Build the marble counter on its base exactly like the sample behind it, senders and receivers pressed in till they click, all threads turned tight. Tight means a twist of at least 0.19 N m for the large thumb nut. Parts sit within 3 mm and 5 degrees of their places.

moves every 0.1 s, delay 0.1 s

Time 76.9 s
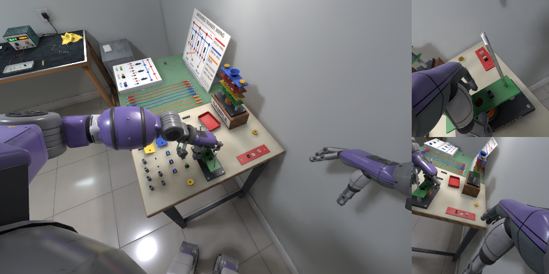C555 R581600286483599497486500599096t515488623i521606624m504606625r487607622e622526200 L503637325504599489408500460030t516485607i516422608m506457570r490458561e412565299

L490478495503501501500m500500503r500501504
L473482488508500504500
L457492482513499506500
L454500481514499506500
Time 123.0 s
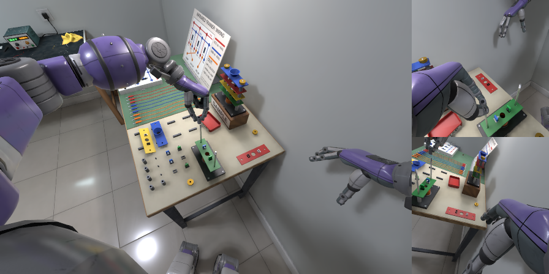C555 R581600286483599497486500599096t515488623i521606624m504606625r487607622e621526200 L496599341506591458401500486001t515466624i516443625m507456563r490458556e416546310

hold
L500501500
hold
hold
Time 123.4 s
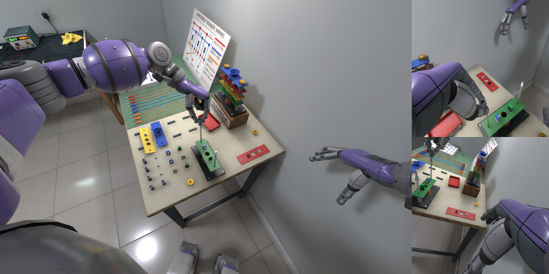C555 R581600286483599497486500599096t515488623i521606624m504606625r487607622e622526200 L496601341506591459401500485001t515466624i516443625m507456563r490458556e416546310

L501501499500500502500
L502501498500500503500
L502503498
L501505499
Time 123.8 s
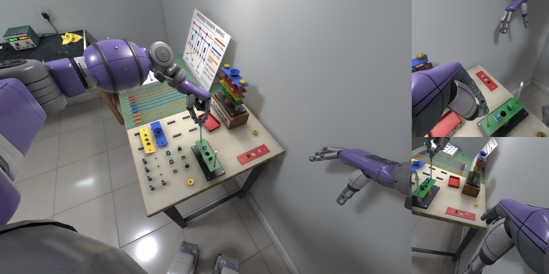C555 R581600286483599497486500599096t515488623i521606624m504606625r487607622e622526200 L496601341504591459401497485001t515466624i516443625m507456563r490458556e417546311

L500506500
L500506500
L500504500
hold
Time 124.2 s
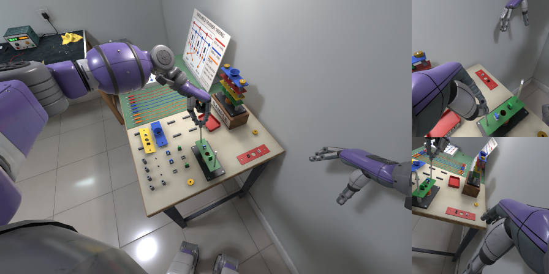C555 R581600286483599497486500599096t515488623i521606624m504606625r487607622e622526200 L497604340504591459401497485001t515466624i516443625m507456563r490458556e417547311

hold
L500509500
L500519500
L500529500e506510501
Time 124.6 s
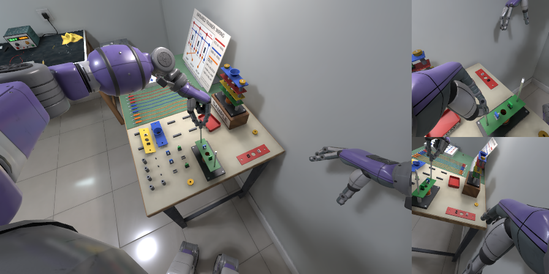C555 R581600286483599497486500599096t515488623i521606624m504606625r487607622e622526200 L497606340504591459401497485001t515466624i516443625m507456563r490458556e417547311

L500534500
L500535500
L499535500
L500529500
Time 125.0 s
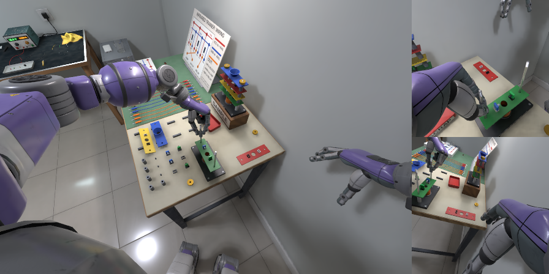C555 R581600286483599497486500599096t515488623i521606624m504606625r487607622e622526200 L496621340504591458401497485001t515466624i516443625m507456563r490458556e421555310

L500522500
L500516500
L499512501
L500507500500500501500
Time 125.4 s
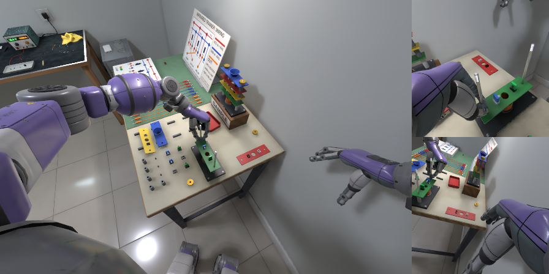C555 R581600286483599497486500599096t515488623i521606624m504606625r487607622e622526200 L496629340504591459401497485001t515466624i516443625m507456563r490458556e424558309

L500502500
hold
hold
L500500500t501490497i501509497r500499500
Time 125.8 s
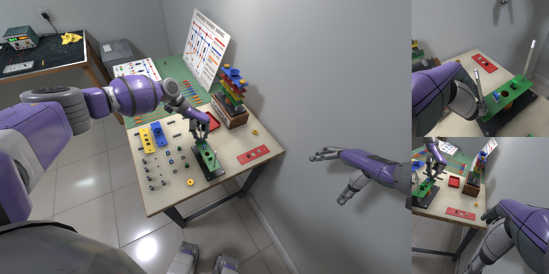C555 R581600286483599497486500599096t515488623i521606624m504606625r487607622e622526200 L496629340503591458401496485001t515466624i516443625m507456563r490458556e424559310

Lt500497499i500503499r500499500
Lt500501500i500499500r500501500
L500498501t500501500i500499500r500501500
L499489507t500502500i500498500
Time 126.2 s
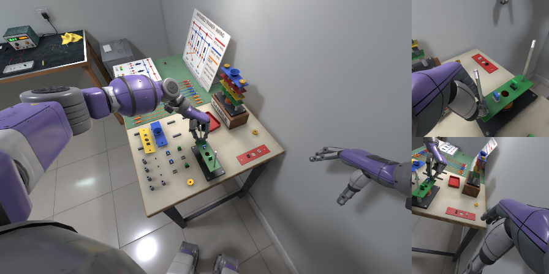C555 R581600286483599497486500599096t515488623i521606624m504606625r487607622e622526200 L496629340503591459401496485004t515467625i516441626m507456563r490458556e424559310

L496480514t500502500i500498500
L484478519t500505500i499494500m500500502r500500502e497486504
L471482518500501499500t500506500i499493500m500502504r500501505e492487502
L459494504500502499500m500501507r500501505
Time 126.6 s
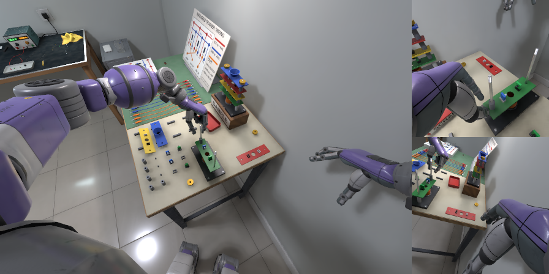C555 R581600286483599497486500599096t515488623i521606624m504606625r487607622e621526200 L492622346503591459401496485009t515471625i515437626m507456564r490458557e424555311

L453505487500503499500t500502500m500500504r500501506
L453511472500503499500m500500503r500501505
L458512464500503499500m499500502
L463512458500503500500r500500502
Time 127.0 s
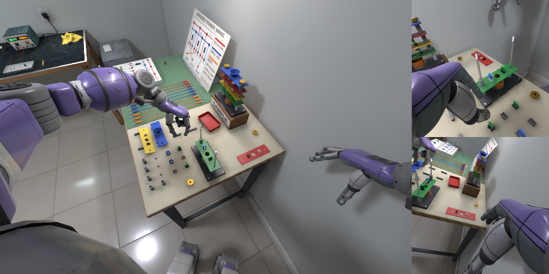C555 R581600286483598497486500599096t515488623i521606624m504606625r487607622e622526200 L474624340503591459401498489014t515474625i515433626m507457570r490460564e413554305

L469512455499503500500m500500502e467491474
L474513451499503499500m500500502r500500501
L480512450499503499500m500500502
L490513447499503499500m500500502
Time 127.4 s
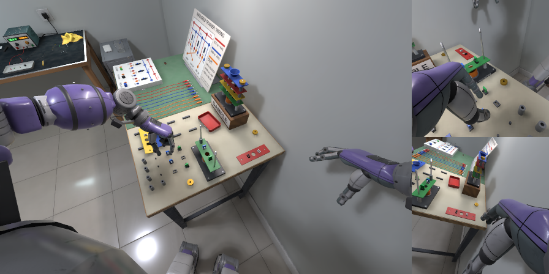C555 R581600286483598497486500599096t515488623i521606624m504606625r487607622e622526200 L460630319502591459400499494014t515474625i515433626m506457572r490460566e395550291

L499515450499503499500m500499502
L503522462
L503528478
L502527491
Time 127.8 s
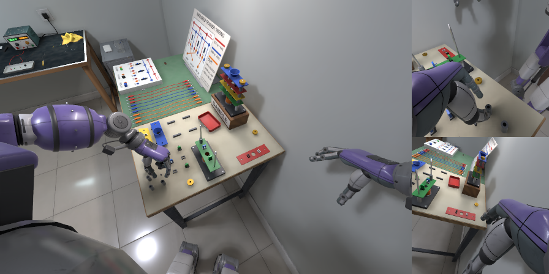C555 R581600286483598497486500599096t515488623i521606624m504606625r487607622e622526200 L460638303501591458400500496014t515474625i515433626m506457574r490460566e392551286

L501520498
L500511500
hold
hold
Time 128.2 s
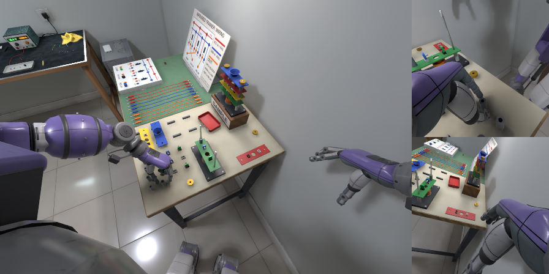C555 R581600286483599497486500599096t515488623i521606624m504606625r487607622e622526200 L460644302501591458400500496014t515474625i515433626m506456574r490460566e393554287

hold
L501499501500501500500t500494500i500506500
L501498501
Lt500494500i500507500
Lt500495500i501507500
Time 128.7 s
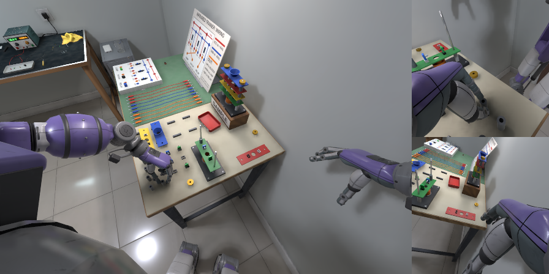C555 R581600286483599497486500599096t515488623i521606624m504606625r487607622e622526200 L460643302501591458400500497006t515468625i515439626m506456574r490460566e393554287

Lt500495500i501507500
Lt500497500
Lt501495498i501506498
Lt501490496i502511495m500500497r500500497
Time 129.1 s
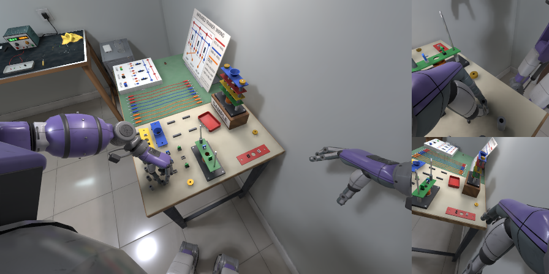C555 R581600286483599497486500599096t515488623i521606624m504606625r487607622e622526200 L460643302501591458400500497002t515467625i516442627m506456574r490460566e393554287

Lt501486495i502514494
Li502513495m500500497r500500497
L500498500t502486496i502512496m500500497r500500497
L500488500m500500497r500500497
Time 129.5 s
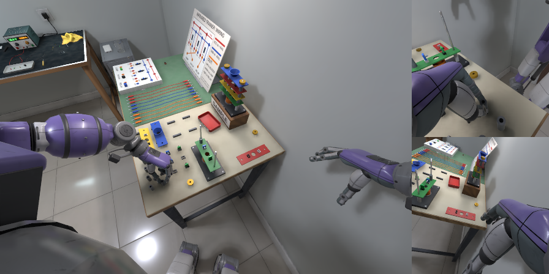C555 R581600286483598497486500599096t515488623i521606624m504606625r487607622e622526200 L460643302501591458400500497001t514466624i516443625m506456571r490460563e393554287

L503476501m500500497r500500497e493485499
L514467503500499500500e495483502
L527462506500498499500t502488496i502513495m500500497r500499497e500487506
L536461509500497499500
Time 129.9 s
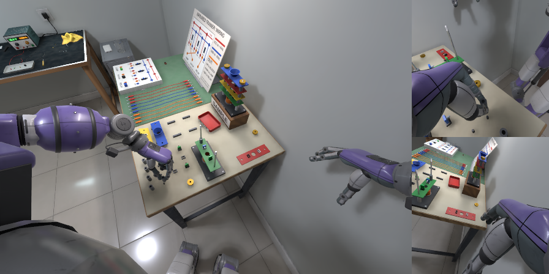C555 R581600287483599497486500599096t515488623i521606624m504606625r487607622e622526200 L466631304502591458400500496001t515465624i516442626m507456567r490459559e392549288

L540463510500497500500
L542464510500497500500t502487496m500500497r500499499
L542465510500497500500
L542465511500497499500
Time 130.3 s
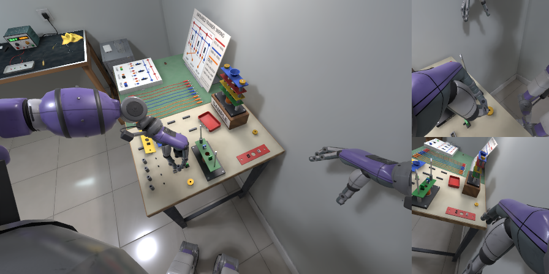C555 R581600287483599497486500599096t515488623i521606624m504606625r487607622e622527200 L482616308504591458400500492001t515466624i516443625m507456564r490458557e396548294

L542465511500497499500m500499499r499499499
L541466510500497500500
L541467510500497500500e524494525
L537474509500497500500
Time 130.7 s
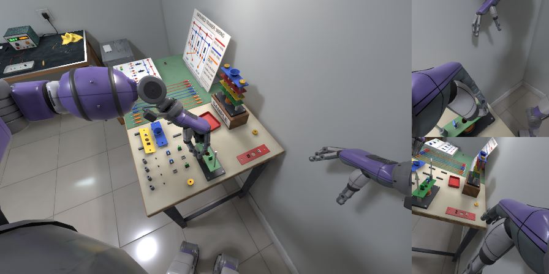C555 R581600286483599497486500599096t515488623i521606624m504606625r487607622e622526200 L500602312505591459401500488002t515466624i516443625m507455563r489457556e406547303

L531483507
L518497504500498499500
L507509502
L500510501
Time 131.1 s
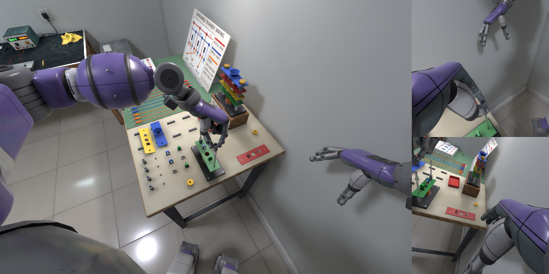C555 R581600286483599497485500599096t515488623i521606624m504606625r487607622e621526200 L508599313507591459401501485002t515466624i516443625m507455563r489457556e412547307

hold
L500501500
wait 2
L501501500500500501500
L501503500
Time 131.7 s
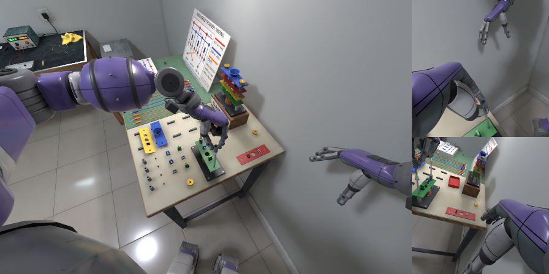C555 R581600286483599497486500599096t515488623i521606624m504606625r487607622e622526200 L508600313507591459401501485002t515466624i516443625m507455563r489457556e412548307

L501505500
L501506499
L500506500
L500506500
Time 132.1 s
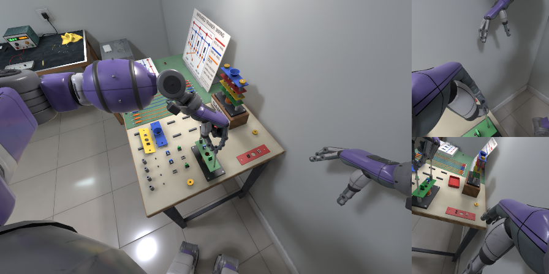C555 R581600286483599497486500599096t515488623i521606624m504606625r487607622e622526200 L509602313506591459401500485002t515466624i516443625m507455563r489457556e412548307

hold
hold
hold
L499509500
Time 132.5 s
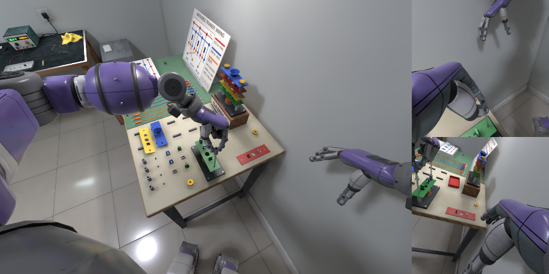C555 R581600286483599497486500599096t515488623i521606624m504606625r487607622e622526200 L509604313506591459401500485002t515466624i516443625m507455563r489457556e413549307

L499518500
L500529500
L500534500
L500536500e508514499
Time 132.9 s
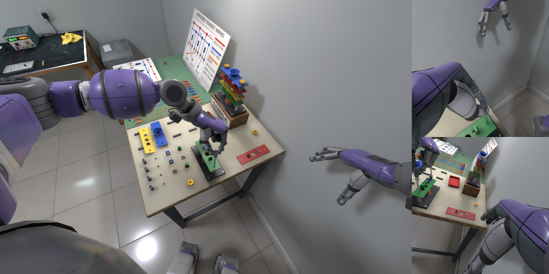C555 R581600286483599497486500599096t515488623i521606624m504606625r487607622e622526200 L509610313506591459401500485002t515466624i516443625m507455563r489457556e414552307

L500535500500500500500
L499529500
L499522500
L500516500
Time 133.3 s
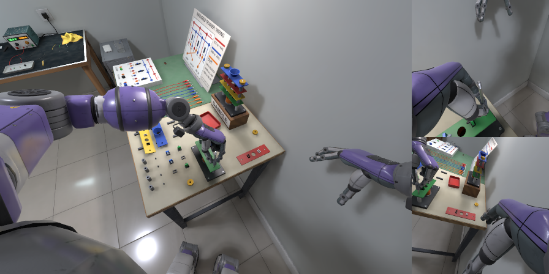C555 R581600286483599497486500599096t515488623i521606624m504606625r487607622e622526200 L508625313506591458401500485002t515466624i516443625m507455563r489457556e417559305

L500512500
hold
L500502501
hold
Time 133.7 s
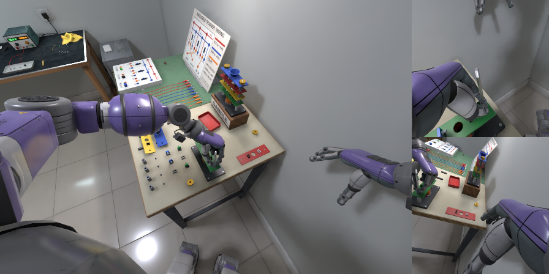C555 R581599286483599497486500599096t515488623i521606624m504606625r487607622e622526200 L508629313506591458401500485002t515466624i516443625m507455563r489457556e418561305

L500500500
Lt502490497i502509497
Lt500497499i500503499
Lt500501500i500499500
Lt500501500
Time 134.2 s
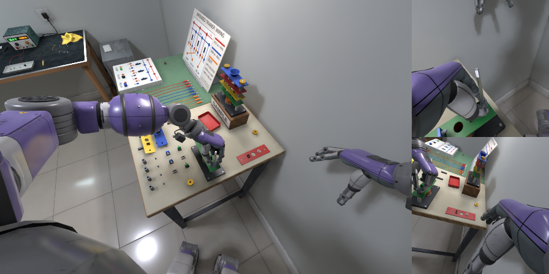C555 R581600286483599497486500599096t515488623i521606624m504606625r487607622e622526200 L509629313506591458401500485003t515467624i516442626m507455563r489457556e418561305

L500499501t500502500i500498500
L499490507t500502500i500498500
L496479513t500505500i499494500m500500502r500501502
L487470518501499500500t500510500i499489500m500499504r500501505
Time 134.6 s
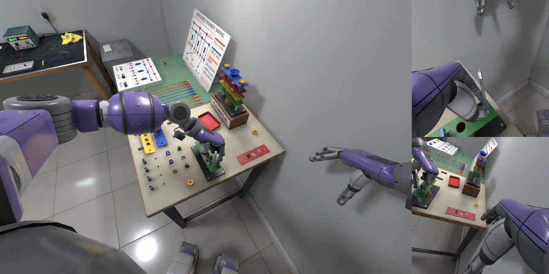C555 R581600286483598497486500599096t515488623i521606624m504606625r487607622e622526200 L508625316506591459401500485008t515470624i516439626m507455563r489457556e417559306

L475469516503499501500t500514500i499485500m500501506r500501505
L463471506505498501500t500517500i500483500m500501504r501501506e466474487
L454476495506497502500i500487500m500502505r501501505e458472478
L449482493507496502500m499501505e456473470
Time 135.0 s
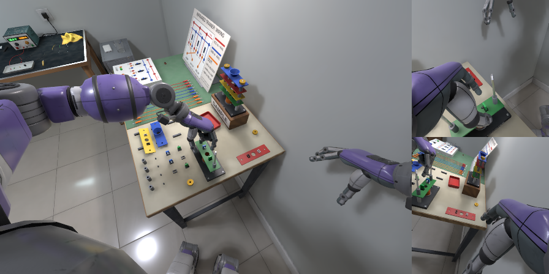C555 R581600286483598497486500599096t515488623i521606624m504606625r487607622e622526200 L494614320506593465402500482034t515487625i515420626m507456570r490459564e404549301

L446486497508495502500r500501502
L446491503507496502500
L446495508507496502500m500500501
L446498512507496502500
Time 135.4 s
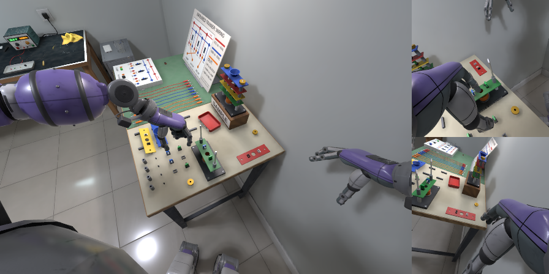C555 R581600287483598497486500599096t515488623i521606624m504606625r487607622e622526200 L474610321506597475403500476038t515490625i515417626m506457574r490460566e392542291

L447499514507496502500
L448502516507496503500
L448506518507496503500
L452513520507496503500
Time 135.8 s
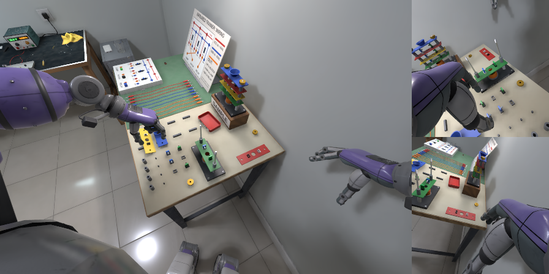C555 R581600286483598497486500599096t515488623i521606624m504606625r487607622e622526200 L450610329504599487405500469038t515490625i515417626m506457574r490460566e382533278

L455521523508495503500
L462529525508495504500
L468535526508496504500
L474540526507496503500
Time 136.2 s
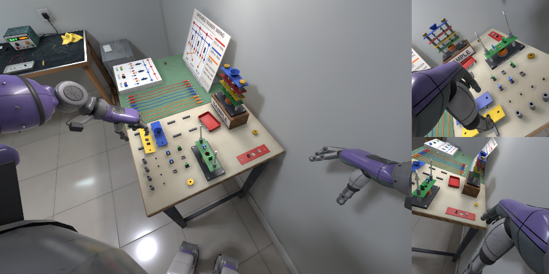C555 R581600286483599497486500599096t515488623i521606624m504606625r487607622e622526200 L434621339500600498407500463038t515490625i515417626m506457574r490460566e383535278

L477543525507496503500
L484540519505497503500e512520516
L490535512504498502500
L496526507
